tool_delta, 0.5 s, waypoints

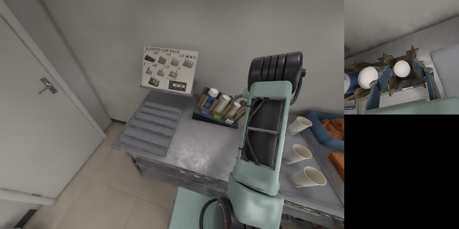R 474 534 616, 1 87 50, 95 15 -28, 77. Base. Head 17 47. Camera 1570, 0 73 68, 100 0 0

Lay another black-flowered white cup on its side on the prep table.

R474559432492471474500 B500500500
